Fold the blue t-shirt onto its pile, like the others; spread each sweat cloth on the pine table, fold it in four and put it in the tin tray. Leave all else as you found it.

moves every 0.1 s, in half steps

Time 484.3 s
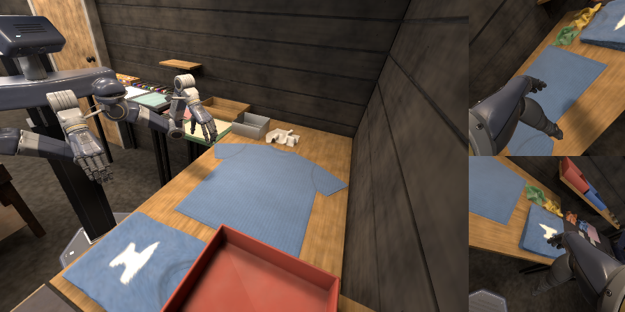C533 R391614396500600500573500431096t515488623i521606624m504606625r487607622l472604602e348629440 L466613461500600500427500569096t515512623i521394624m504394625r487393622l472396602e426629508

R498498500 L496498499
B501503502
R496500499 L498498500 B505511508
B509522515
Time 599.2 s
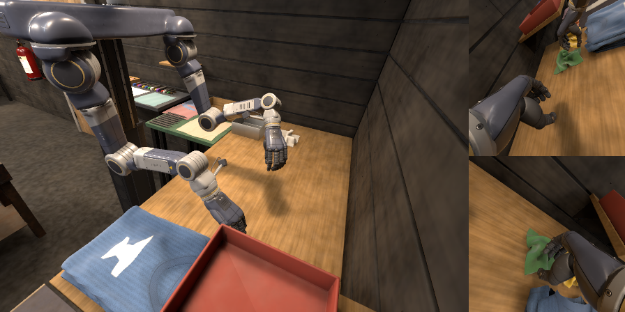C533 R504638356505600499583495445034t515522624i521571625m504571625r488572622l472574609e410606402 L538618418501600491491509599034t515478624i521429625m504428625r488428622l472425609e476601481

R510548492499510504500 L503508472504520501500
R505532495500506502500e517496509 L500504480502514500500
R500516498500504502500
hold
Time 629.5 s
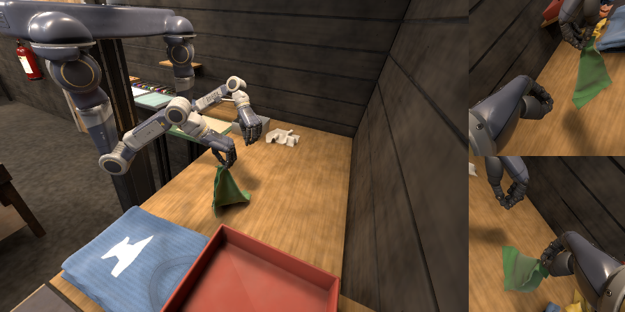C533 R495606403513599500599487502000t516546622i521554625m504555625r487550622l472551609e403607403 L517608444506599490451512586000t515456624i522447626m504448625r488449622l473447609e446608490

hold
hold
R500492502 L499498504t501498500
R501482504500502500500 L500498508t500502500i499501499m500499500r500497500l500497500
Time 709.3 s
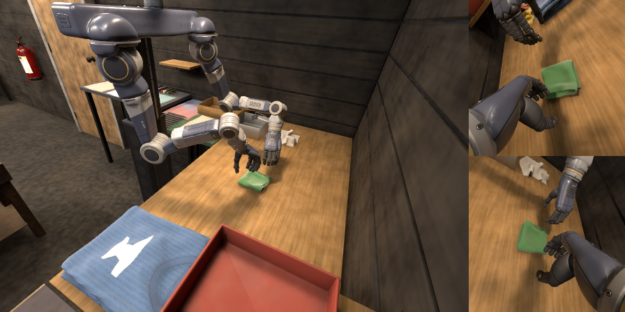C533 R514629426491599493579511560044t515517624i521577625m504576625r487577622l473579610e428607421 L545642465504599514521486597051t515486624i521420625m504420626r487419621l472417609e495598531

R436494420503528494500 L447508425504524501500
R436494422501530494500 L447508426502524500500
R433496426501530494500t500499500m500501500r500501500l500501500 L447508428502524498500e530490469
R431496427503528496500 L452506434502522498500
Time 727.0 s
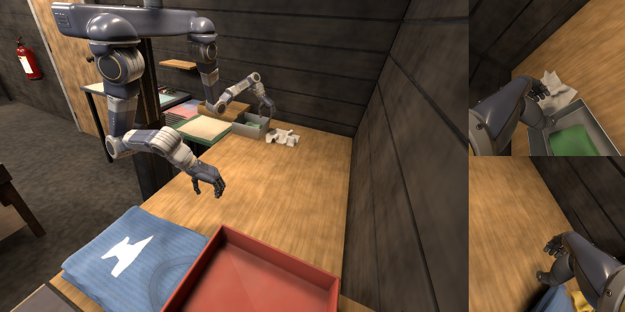C533 R482627389500600500599500515045t515516624i521577625m504577625r487577622l473580610e398605423 L553630564500600500411500545045t515483625i521423625m504423625r487422621l472421609e477604532

hold
L498498500
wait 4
L498498502
hold
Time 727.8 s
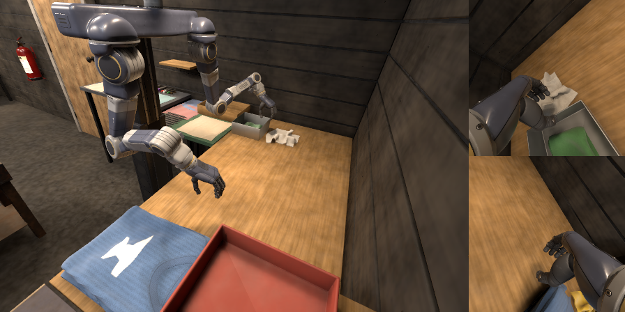C533 R482627389500600500599500515045t515516624i521577625m504577625r487577622l473580610e398605423 L554630563500600500411500545045t515483625i521423625m504423625r487422621l472421609e478604532

hold
hold
L522502484t500497500i500501500m500501500r500502500l501502500
L549508467t501492499i500504500m500502500r500505500l501505500
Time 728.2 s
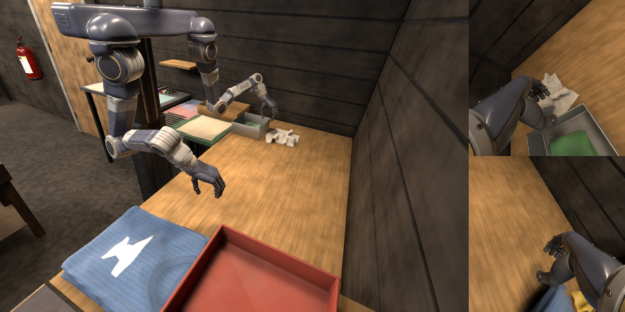C533 R482627389500600500599500515045t515516624i521577625m504577625r487577622l473580610e398605423 L557630561500600500411500545044t515482625i521423625m504423625r487423622l472422609e478603532

L565520458t500498500i500501500m500501500
L572532457t500494499i500504499m500503499r500505500l500505500
L569542459501500496500t500499500i500503500m500503500l500502500
L560552465499500494500t500497500i500504500m500505500r500505500l500504500
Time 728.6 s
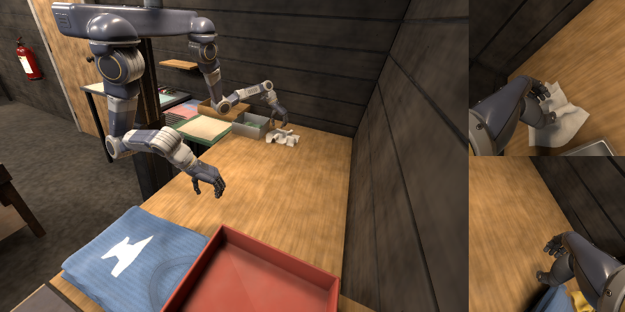C533 R482627389500600500599500515045t515516624i521577625m504577625r487577622l473580610e398605423 L571637553500600500411500545035t515477624i521427625m504426625r487429622l473427609e484602532

L544556474497500493500t500498501i500503501r500504500l500504500
L530556481497500493500t500493500i500505500m500508500r500505500l500505500
L514556491499498494500t500496500i500505500m500505500r500505500l500505500
L502552498t500495500i500506500m500505500r500504500l500504500
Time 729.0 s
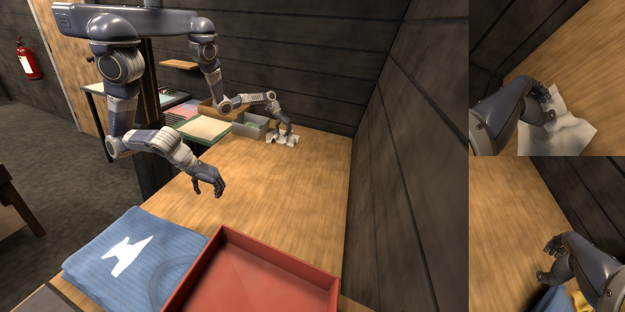C533 R482627389500600500599500515045t515516624i521577625m504577625r487577622l473580610e398605423 L579651549504600498411504545023t515472624i521433625m504434625r487435622l473433610e486601531

L496532499t500497500i500505500m500504500
Lt500495499i500502499m500502500
Lt500498500i500502500m500502500
Lt500495499i500503500r500505500l500505500
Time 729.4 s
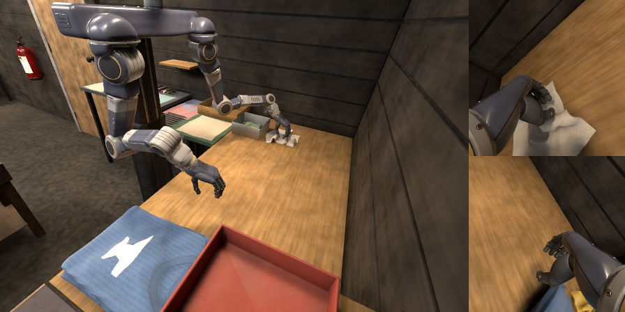C533 R482627389500600500599500515045t515516624i521577625m504577625r487577622l473580610e398605423 L579654549504600498411505545016t515468624i521437625m504437625r488437622l473435609e486602531

L498500500t500502500i500499500m501500500r500501500l500501500
L498516500t500501500i499500500m500501500r500499500l500499500
L498530500i500499500
L500528500m499500500r500501500l500501500
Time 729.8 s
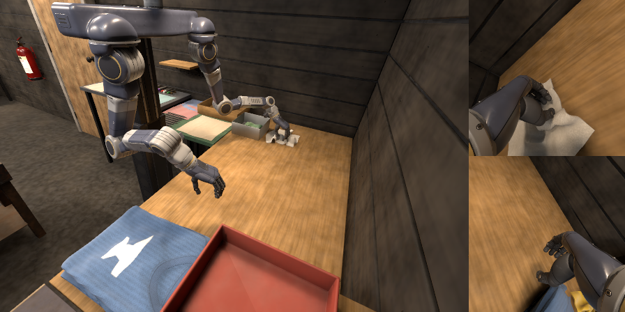C533 R482627389500600500599500515045t515516624i521577625m504577625r487577622l473580610e398605423 L579658549504600498411505545016t515468624i521437625m504438625r487437621l472435610e486602531

L498518500t500496499i500503499m500501499r500505500l500505500
L496512499t500493498i500504499m501502499
L496510499t500494499
Li500501500
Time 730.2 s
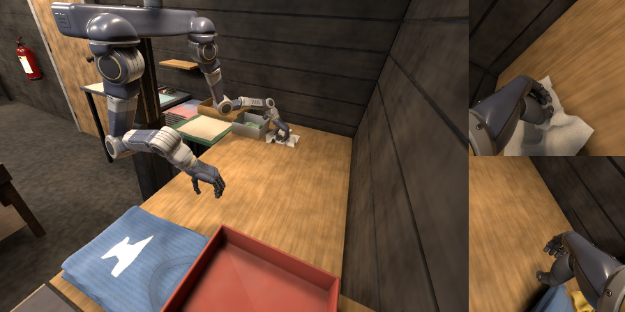C533 R482627389500600500599500515045t515516624i521577625m504577625r487577622l473580610e398605423 L579661549505600498411505545007t515462623i521441624m504440624r487442622l472440610e487602531

Lr500501500l500501500
Lt500501500r500502500
Lt500502501m500500501l500502500
L496502497t500503501i500499501r500502500
L494502491t500503501
L489504484r500502500
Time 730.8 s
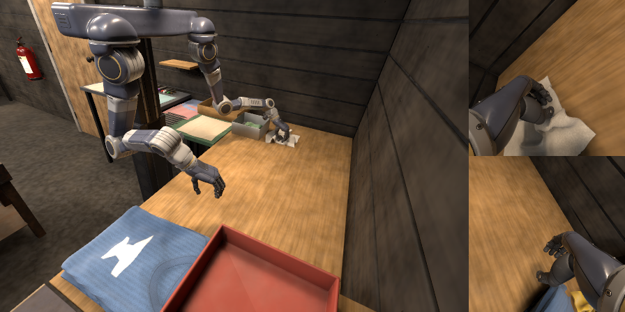C533 R482627389500600500599500515045t515516624i521577625m504577625r487577622l473580610e398605423 L579661548505600499411505544009t515465624i521440625m504441625r487444621l472442610e486602530

L483504474r500502500l500501500
L480502466
L476502457
L473504450
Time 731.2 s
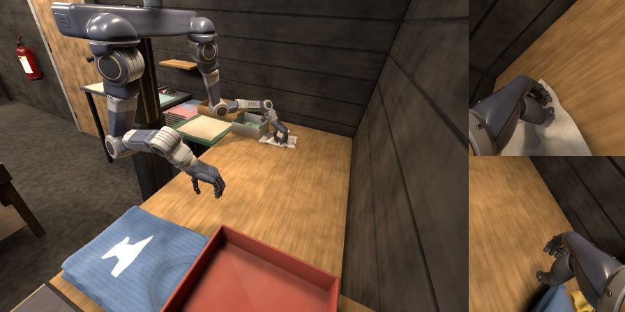C533 R482627389500600500599500515045t515516624i521577625m504577625r487577622l473580610e398605423 L575661540505600499411505544009t515465624i521440625m504441625r487445621l472443610e481604526

L470504443
L465502438
L462502433
L463504430
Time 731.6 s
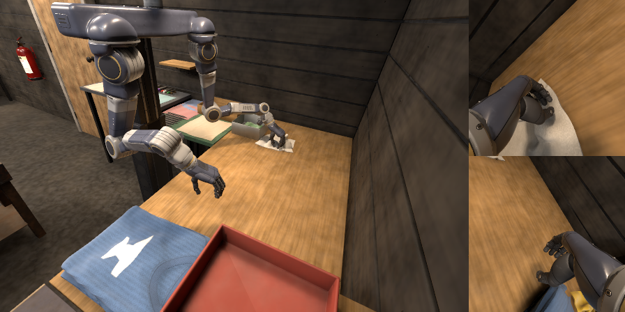C533 R482627389500600500599500515045t515516624i521577625m504577625r487577622l473580610e398605423 L569661529505600499411505544009t515465624i521440625m504441625r487445621l472443610e472607519

L465504430
L464504432
L462502432
L463502430
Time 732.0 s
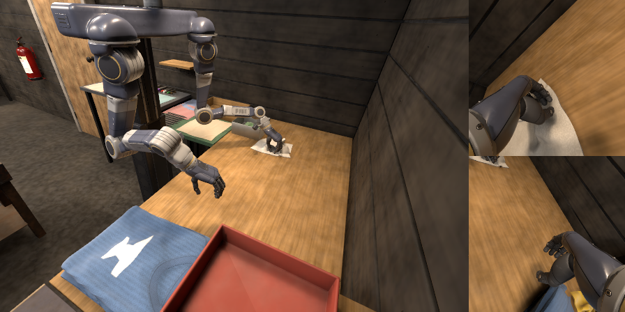C533 R482627389500600500599500515045t515516624i521577625m504577625r487577622l473580610e398605423 L561661513505600499411505544009t515465624i521440625m504441625r487446621l472443610e463608512

L462504432
L464504436
L475504459
hold
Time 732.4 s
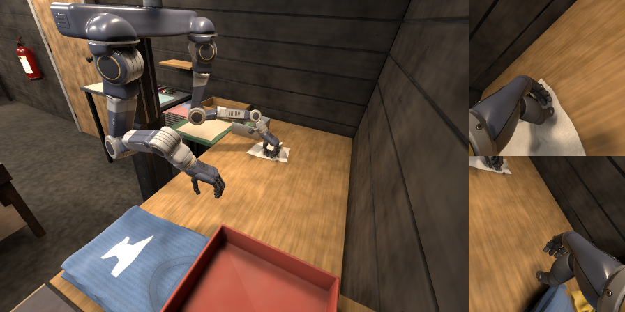C533 R481627389500600500599500515045t515516624i521577625m504577625r487577622l473580610e398605423 L556661502505600499411505544009t515465624i521440625m504441625r487446621l472443610e455607508

hold
hold
L496502497
hold
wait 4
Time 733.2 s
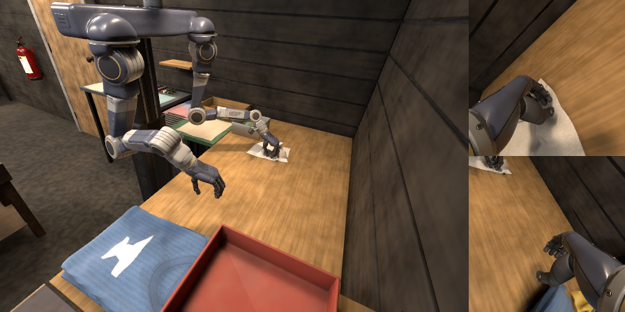C533 R482627389500600500599500515045t515516624i521577625m504577625r487577622l473580610e398605423 L556661502505600499411505544009t515465624i521440625m505441624r487446621l472443610e455607508

L483502470
L468502443
L462502432e464494499
L462502432
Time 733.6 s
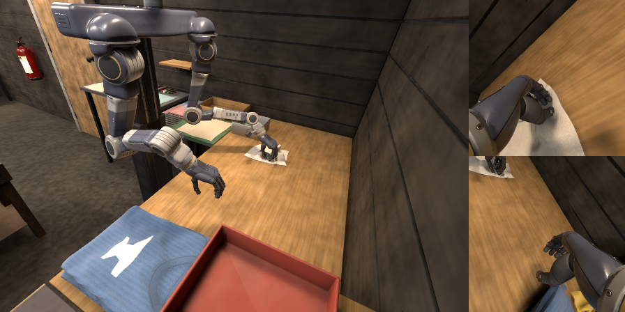C533 R482627389500600500599500515045t515516624i521577625m504577625r487577622l473580610e398605423 L551661493505600499411505544009t515465624i521440625m504441624r487446621l472443610e450606507

L462502433
L462502435
L460502435
L460502433
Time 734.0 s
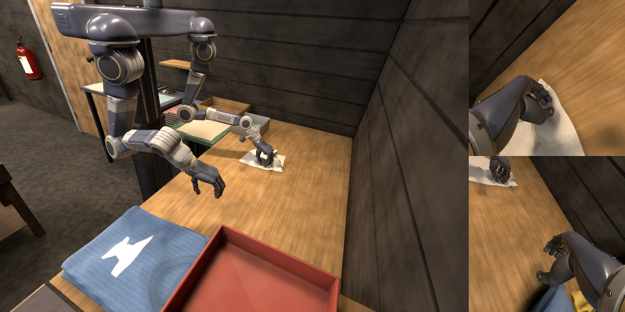C533 R482627389500600500599500515045t515516624i521577625m504577625r487577622l473580610e398605423 L543661478505600499411505544009t515465624i521440625m504441625r487446621l472443610e443605508

L458502435
L458502435
L458502435
L455502436e480492490
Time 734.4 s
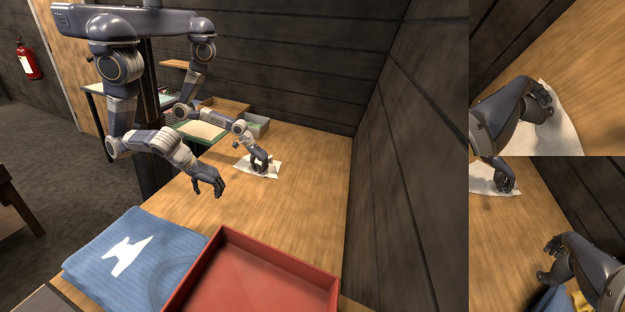C533 R482627389500600500599500515045t515516624i521577625m504577625r487577622l473580610e398605423 L536661466505600499411505545009t515465624i521440625m504441625r487446621l472443610e438603508

L455502438e480490486
L455502438e484492489
L455502436e484492487
L453502438
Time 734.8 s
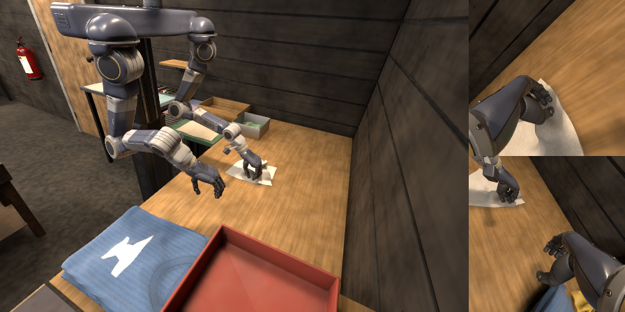C533 R482627389500600500599500515045t515516624i521577625m504577625r487577622l473580610e398605423 L527661453505600499411505545009t515465624i521440625m504441625r487446621l472443610e434601505

L453502438
L453504438
L453504440
L453502440e496498491
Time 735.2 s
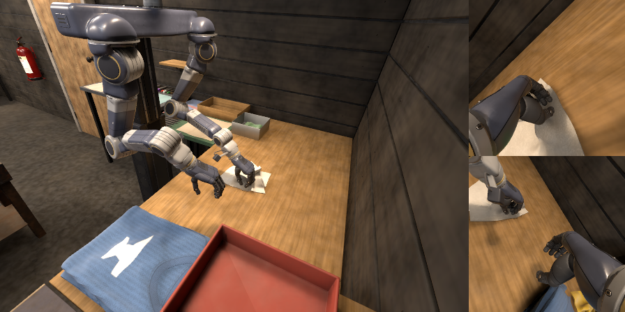C533 R481627389500600500599500515045t515516624i521577625m504577625r487577622l473580610e398605423 L516661438505600499411505545009t515465624i521440625m504441625r487446621l472443610e431599500

L453502440e504502499
L456502445e503500493
L461502452e502500490
L464502456e500498488
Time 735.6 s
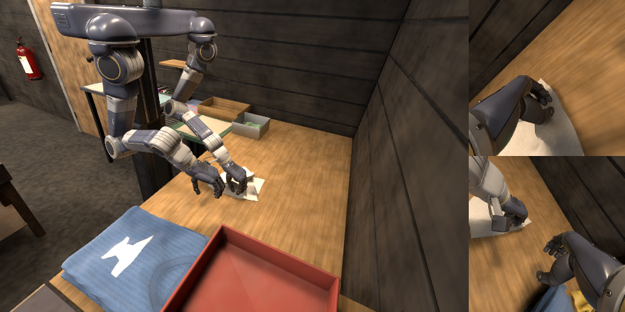C533 R481627389500600500599500515045t515516624i521577625m504577625r487577622l473580610e398605423 L508661427505600499411505545009t515465624i521440625m504441625r487446621l472443610e432599498

L468502463e504498491
L474502468
L480502478
L485502485
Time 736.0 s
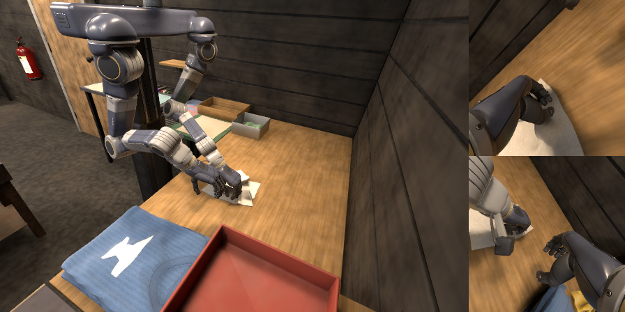C533 R481627389500600500599500515045t515516624i521577625m504577625r487577622l473580610e398605423 L502661418505600499411505545009t515465624i521440625m504441625r487446621l472443610e431598495

L491502492
hold
hold
hold
R504502501500502500500t500503500i500499500r500498500l500498500 L498488502500504502500t500502501r500499500l500499500
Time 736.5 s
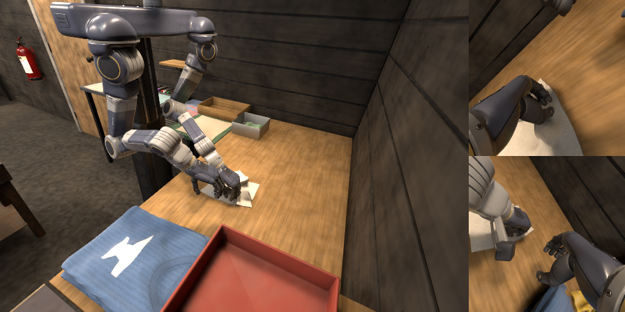C533 R481627389500600500599500515045t515516624i521577625m504577625r487577622l473580610e398605423 L501661417505600499411505545009t515465624i521440625m504441625r487446621l472443610e431598494

R510504500t500508500i500496500m500498500r500495500l500495500 L499472504501508504500t500503501i500498500m499497501r500495500l500495500
R516506499500504500500t500505500i500495500m500495500l500497500 L502460509503512507500t500505501i500495500m500495501r500491500l500491500
R520510500500506500500t500504500i500495500r500494500l500497500 L503456515503516507500t500505500m500495500r500490500l500491500
R526512501500506500500t500503500i500496500m500495500l500497500 L502464521501524504500l500493500
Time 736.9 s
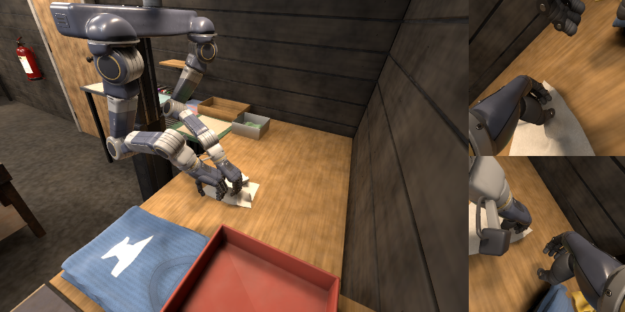C533 R485629388500600500599500511035t515522624i521572625m504573625r487572622l473576610e400606422 L501653419501600500415501553018t515470625i521436625m504436626r487437621l472435610e431598496

R528514503500508500500t500501500i500499500m501500500r500495500l500494500 L503474527500530502500
R531516510500508500500t500508498i500496499m500498499l500494500 L506480534500532500500
R532516514498508500500t500504500i500495500m500495500r500495500 L507482536500534500500
R531514516498510498500i500496500m500496500l500496500 L506482540500536500500
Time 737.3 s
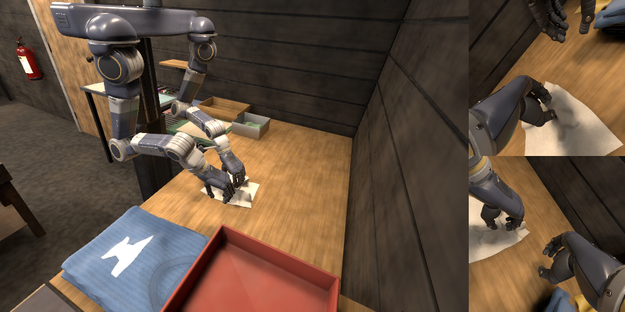C533 R492633390499600500600501506026t515528623i521567625m504570625r487567622l473569610e403606421 L502649425500600500430500572021t515472624i521435625m504435625r487434621l472432610e438603507

R531514518500510498500t500501501i500497501m500496501r500496500l500496500 L508482542500536500500
R531514520500508500500t500503500i500496500m500495500 L508486544502534502500
R532514525498508500500i500497500 L508490544502534502500
R531514527498508500500t500504499i500497499m500499499 L510494545500536500500
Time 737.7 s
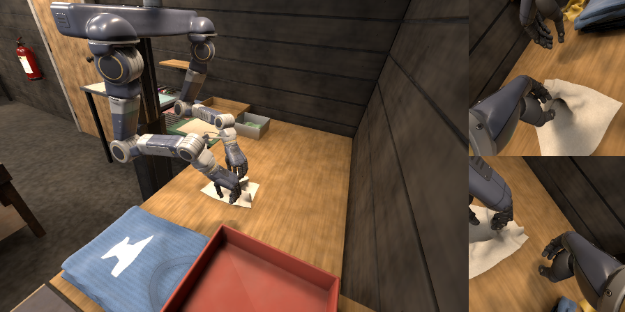C533 R498636393500600500600500500020t515529624i521563625m504565625r487563622l473565610e405607420 L504646434500600500449500586021t515472624i521435625m504435625r487434621l472432610e439603513

R531516527500508500500t501510497i500495498m500499499 L510496545500536500500
R531516528500508498500t500501500i500499500m500499500 L508496544500534500500
R527516528500510498500t500504499i500497500m500498500 L506498542500534500500
R523516527500510500500t500508498i500496499m500497500 L507500538500536500500
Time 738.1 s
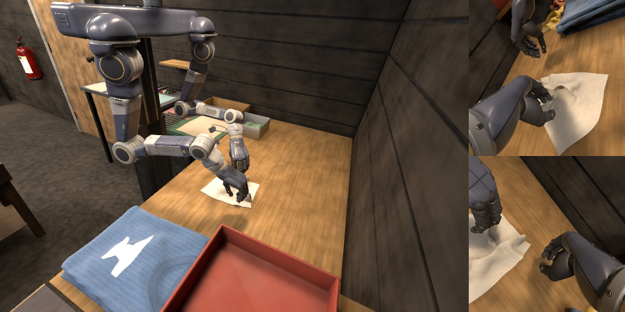C533 R506640399500600500600500493012t516535623i521560625m504563625r487563622l473565610e408607419 L506645443500600500474500596021t515472624i521435625m504435625r487434621l472432610e440604513

R523518527500508498500t499496501i500502500m500501500 L509504538498536500500
R523520527499508496500t499494502i500504501m500501501 L509508538498536500500
R521520527499508496500 L507510536498534502500
R519520526499506496500 L508512534498532502500
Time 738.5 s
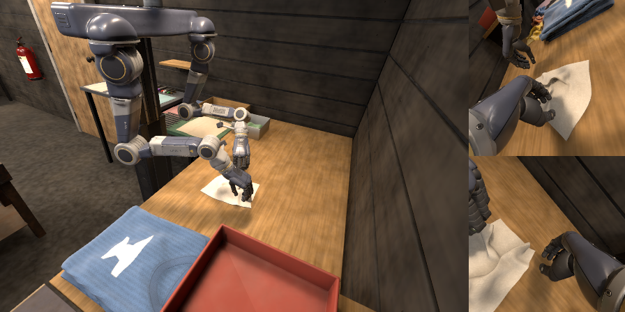C533 R512644406502600500599498486015t515532624i521562625m504563625r487563622l473565610e409607418 L508646452500600498504502600022t515472624i521435625m504435625r487434621l472432610e445605513

R515522525499506496500 L506514532498532500500
R512520521501506496500 L505512527498528500500
R511516518501506496500 L506510524500522500500
R508510514 L502510519500516500500
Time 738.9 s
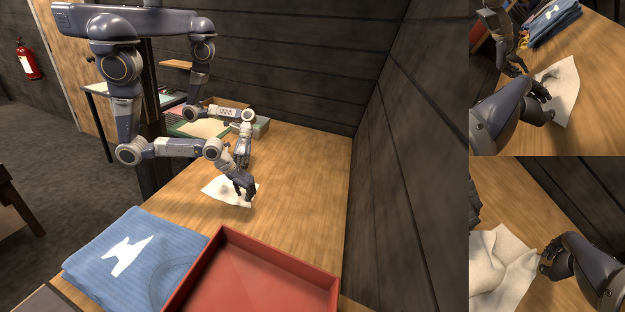C533 R516649410504600500598496481016t515532624i521562625m504563626r487563622l473565610e410607418 L510649458499600496525504597022t515472624i521435625m504435625r487434621l472432610e450606512

R504510509498502500500 L502510513500512500500
R501524504 L499524506
R498536502 L498536502
R498526500 L498526502
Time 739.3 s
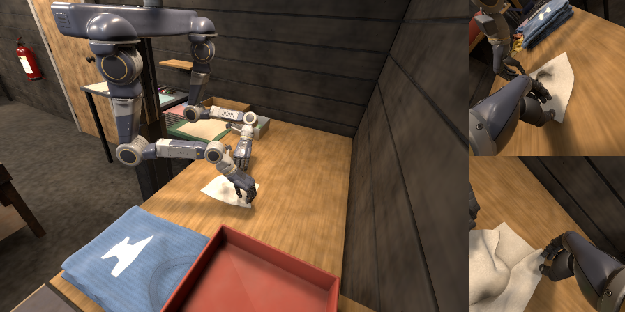C533 R516654412504600499598496480016t515532624i521562625m504563626r487563622l473565610e410607418 L510654460499600496530504595021t515472624i521435625m504435625r487434621l472432610e451606512

R498508500
L498500500500500500500
L498498500
hold
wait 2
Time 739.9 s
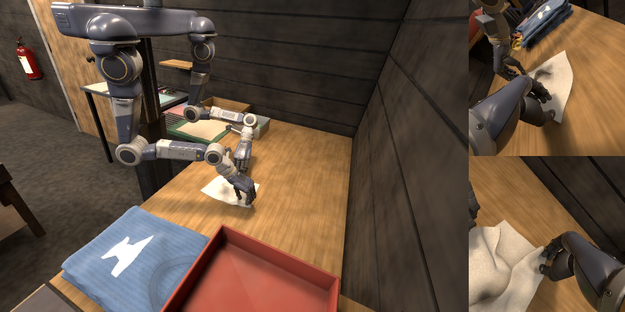C533 R516655411504600499598496480016t515532624i521562625m504563626r487563622l473565610e410607418 L510655460499600496530504595021t515472624i521435625m504435625r487434621l472432610e451606512

Le505502507
hold
hold
R498508500 L500510502
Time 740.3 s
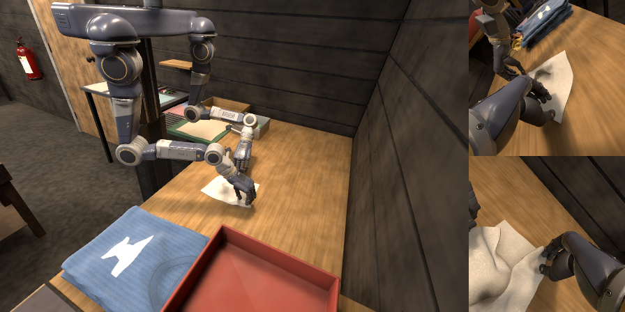C533 R516655411504600499598496480016t515532624i521562625m504563626r487563622l473565610e410607418 L510655460499600496530504595021t515472624i521435625m504435625r487434621l472432610e452607513

R496522497 L498522500e505500507
R497524495 L498524500
R496518497 L498518500
R498512500 L500512502
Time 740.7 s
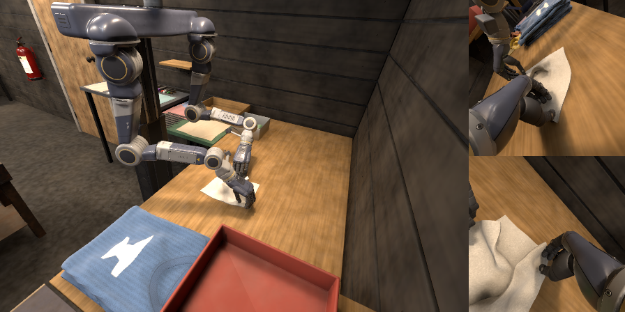C533 R516660411504600499598496480016t515532624i521562625m504563626r487563622l473565610e410607418 L510660460499600496530504595021t515472624i521435625m504435625r487434621l472432610e452607514

R498508502 L498508502
R498504500500502498500 L497504504500498500500
R498504500500504498500 L496502509500492500500
R498504498500506500500 L493502515500486500500
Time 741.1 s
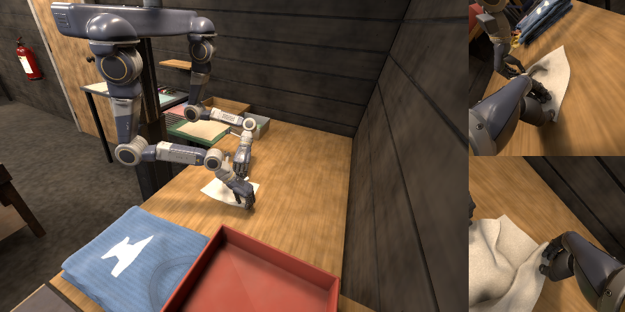C533 R516661411505600499598495479016t515531624i521562625m504563625r487563622l473565610e410607418 L510661460499600496528504596021t515471624i521435625m504435625r487434621l472432610e451606514

R499502496500508502500 L490502518500482500500
R499502494500510500500 L488502520500480500500
R499502494500510500500 L486502522500476500500t501502500
R499502494500512500500i500501500 L483502523500474500500
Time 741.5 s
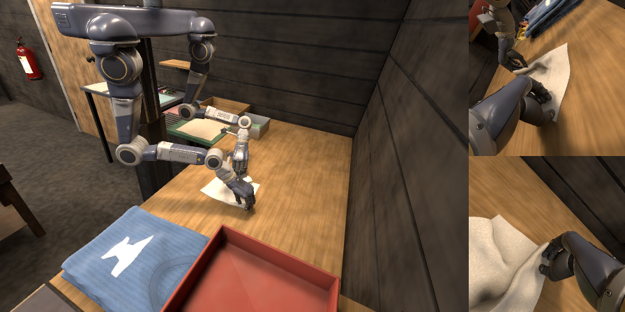C533 R516661410505600499596495472016t515531624i521562625m504563626r487563622l473565610e410607418 L508661464500600496513504599020t515470624i521435625m504435625r487434621l472432610e443605515

R499502494498512500500t500499500 L481502523500476500500i501499500
R499502494498510500500m500499499 L482502521500476500500t501503501
R499502494500510500500 L482502519502476500500
R499502494500512500500 L480502519502476500500
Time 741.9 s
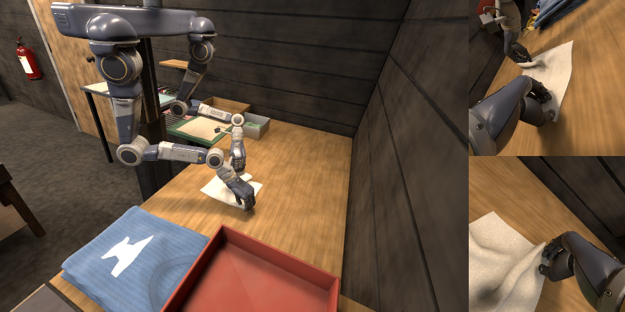C533 R517661408505600498594495465016t516531624i521562625m504562625r487563622l473565610e411607418 L505661468501600496496504600022t515471624i522434625m504435625r487434621l472432610e433601514

R500502492500512500500t499500500m500501500 L478502518500476500500
R499502494500510500500 L478502518500476500500i499501500e457476502
R497504493500510500500 L478502516500478500500
R499504496500508502500t499502500r500496500l500495500 L481502513500482500500
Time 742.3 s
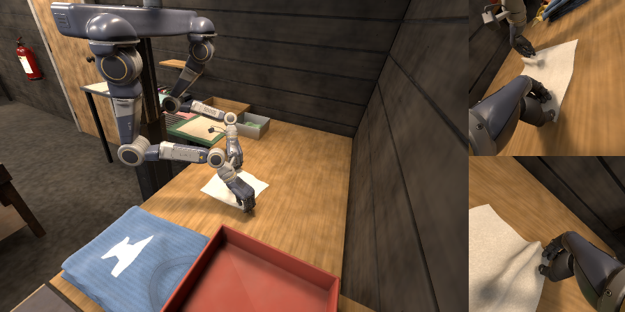C533 R517661407505600499590495456017t516531624i521562625m504563625r487563622l473565610e412608418 L501661472501600496477504597022t515472624i521435626m504435625r487434621l472432610e424596514

R499502496498506502500t500506498i500497499m500499500r500495500 L486502508500486500500
Rt500508498i500496499 L493502505500492500500
R498502500500502500500
Rm500499500
